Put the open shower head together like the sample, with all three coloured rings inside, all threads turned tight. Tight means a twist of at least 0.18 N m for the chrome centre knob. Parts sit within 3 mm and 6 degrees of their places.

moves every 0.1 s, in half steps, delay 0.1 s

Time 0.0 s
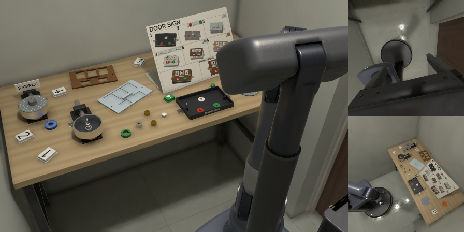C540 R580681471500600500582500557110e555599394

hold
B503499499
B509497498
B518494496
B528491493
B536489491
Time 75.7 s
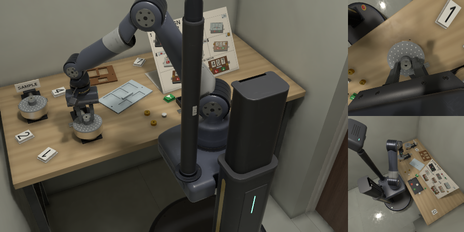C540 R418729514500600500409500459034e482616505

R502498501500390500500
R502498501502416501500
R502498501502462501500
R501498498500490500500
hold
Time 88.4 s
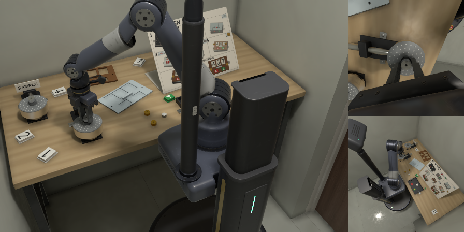C540 R418730514500600500579500439041e482616505

hold
hold
R501488498
R503468500
R502444501
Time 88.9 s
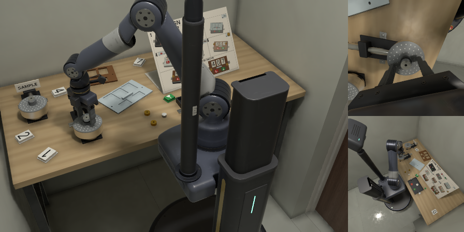C540 R418728514500600500579500439059e484615504

R502426501
R503416500
R503418500
R502430501
R503448500
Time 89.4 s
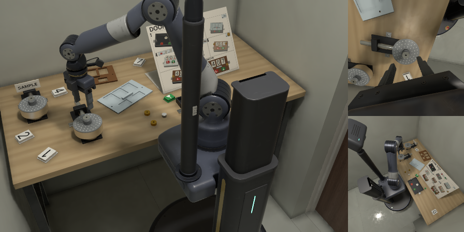C540 R418708514500600500579500439059e493609503

R503466500
hold
R502496501
hold
hold
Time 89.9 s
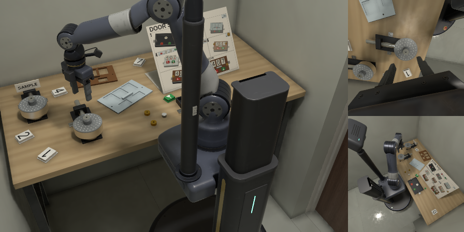C540 R418702514500600500579500439059e495608503

hold
hold
hold
hold
hold
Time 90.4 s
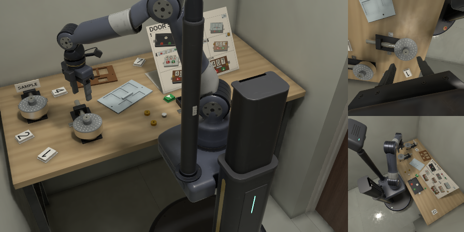C540 R418702514500600500579500439059e495608503

hold
hold
hold
hold
hold
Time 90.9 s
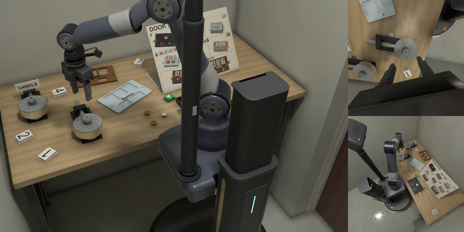C540 R418702514500600500579500439059e495608503

done
